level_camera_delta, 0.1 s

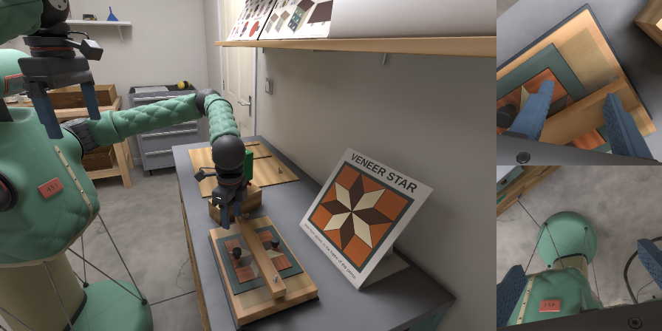R -345 143 469, 0 100 0, -2 0 -100, 110. L -48 452 548, 0 100 0, 44 0 90, 50. Camera 553, 0 45 89, 100 0 0

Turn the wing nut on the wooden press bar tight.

R500500500 L502500518500500501501
